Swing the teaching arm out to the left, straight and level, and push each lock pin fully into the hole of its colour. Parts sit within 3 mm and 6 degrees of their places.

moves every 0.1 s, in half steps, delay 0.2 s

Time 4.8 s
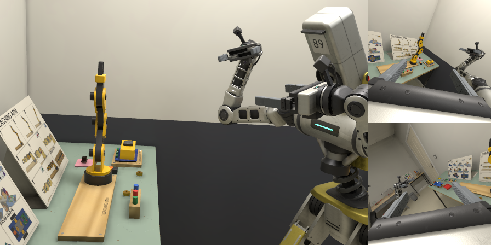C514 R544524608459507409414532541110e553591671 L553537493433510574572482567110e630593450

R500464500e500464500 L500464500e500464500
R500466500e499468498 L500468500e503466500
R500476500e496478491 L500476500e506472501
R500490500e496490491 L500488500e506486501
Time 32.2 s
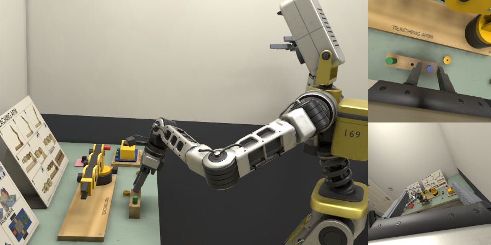C514 R593514669403507476479532593110e646580700 L469633557463593497492500600039e528590499

hold
L500498500500498500460
hold
hold
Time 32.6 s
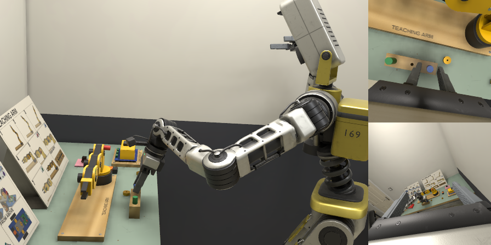C514 R593514669403507476479532593110e646580700 L469633557463593497492500600039e528590498

hold
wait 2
L500470500
L497442500500502503500
L494434499498500514500
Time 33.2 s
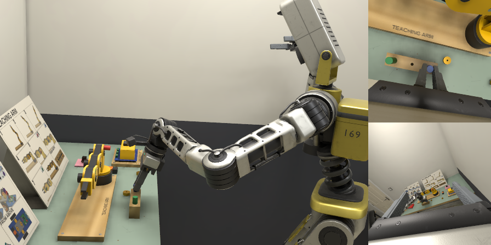C514 R593514669403507476479532593110e646580700 L469633557463593497491500600014e528590499

L490440503497500530500
L484454504495500545500
L476464505495500558500
L473474507494500561500
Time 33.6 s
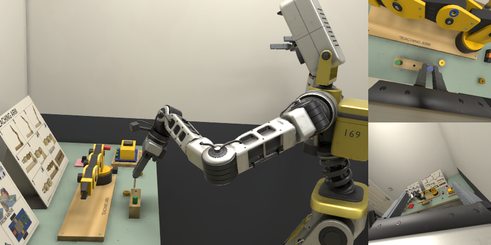C514 R593514669403507476479532593110e646580700 L467620558452588496492500600014e527586497

L471482511494500561500
L468486511496500562500
L470488509494500563500
L469490508494500563500
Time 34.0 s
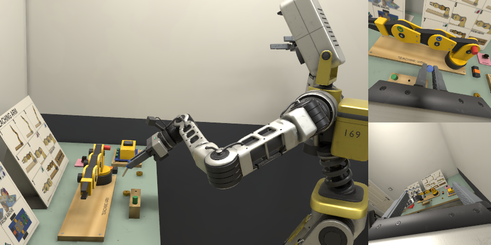C514 R593514669403507476479532593110e646580700 L462614559419558493491500600014e529588495

L469490505495500558500
L478492504497502544500
L487494502497502530500
L493496500497500517500
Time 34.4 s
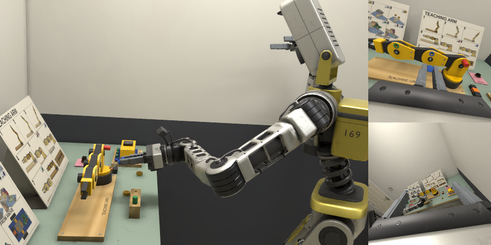C514 R593514669403507476479532593110e646580700 L455612561402515491491500600014e531595498

L497498500
L499498498500500503500
hold
hold
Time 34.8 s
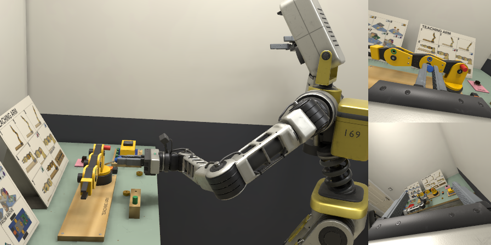C514 R593514669403507476479532593110e646580700 L453611561400501492492500600014e532597499

hold
hold
L497492500499500516500
L497488500498500531500
L497494500497500537500e500512520
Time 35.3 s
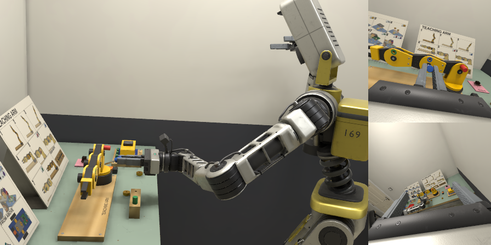C514 R593514669403507476479532593110e646580700 L452610561400498492492500600014e532597499

L496500501497500537500
L493504500497500534500
L493508500497500527500
L488506501499500516500
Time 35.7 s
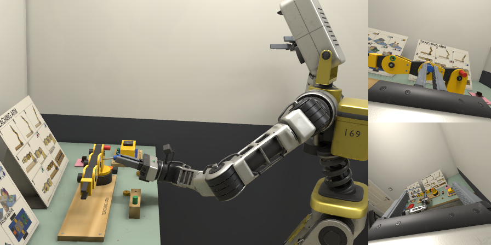C514 R593514669403507476479532593110e646580700 L451609561405471492492500600014e532600503

L483502500500500507500
L480500497
L479500498
L479500498
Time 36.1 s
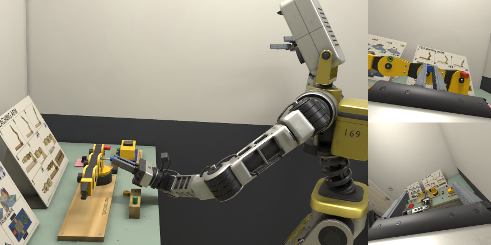C514 R593514669403507476479532593110e646580700 L448610561409460492492500600014e532602508

L479500498
L479500498
L480500497
L484500499
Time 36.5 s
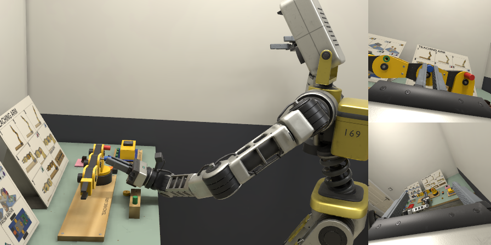C514 R593514669403507476479532593110e646580700 L444610560408460492492500600014e531602510

L490500500
L496500501
hold
hold
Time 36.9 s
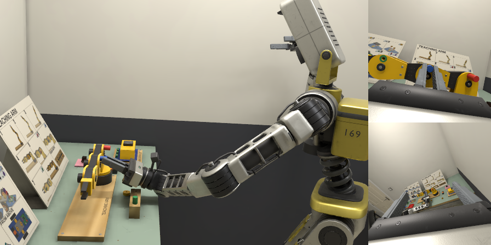C514 R593514669403507476479532593110e646580700 L441610560409460492492500600014e530601512

L499500498500500500525
L503500500500500497500
L520500500502500482500
L540500498503500463500
L547504491504500450500
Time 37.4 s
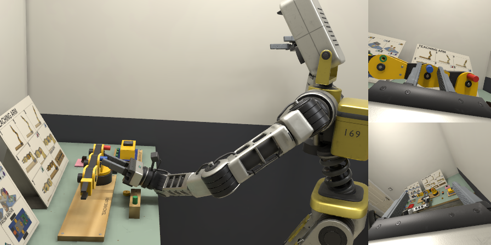C514 R593514669403507476479532593110e646580700 L442610560407463492491500600039e530601511

L546508482505500445500e507468438
L546512472504500443500e506458439
L548514463504500443500
L548516458505500442500
